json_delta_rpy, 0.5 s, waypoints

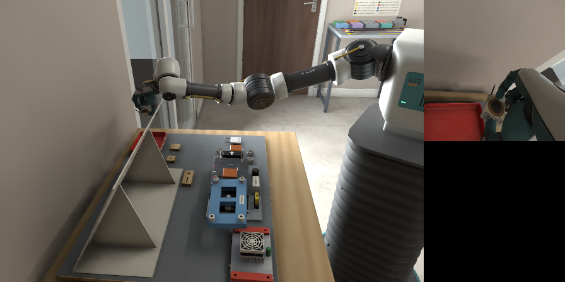R 428 -796 968, 0 -13 -99, 2 -99 13, 22, tips 17 21 107, 18 71 108, 6 45 63, -10 43 56, -22 42 51. Base. Camera 1073 49 1466, -66 -54 -52, -62 78 -2

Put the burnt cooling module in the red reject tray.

{"arm": {"position": {"x": 0.0, "y": 0.0, "z": -45.0}, "rotation": {"roll": 0.0, "pitch": -0.1, "yaw": 0.0}, "grip": 0.07, "thumb": {"thumb_x": 1.0, "thumb_y": 6.0, "thumb_z": -2.0}, "index": {"index_x": 0.3, "index_y": -6.9, "index_z": -2.5}, "middle": {"middle_x": 0.0, "middle_y": 0.0, "middle_z": -0.1}, "ring": {"ring_x": -0.1, "ring_y": 0.3, "ring_z": -0.2}, "little": {"little_x": 0.6, "little_y": -0.7, "little_z": 0.1}}, "base": {"forward": 0.0, "left": -0.2, "turn_left": 0.0}}
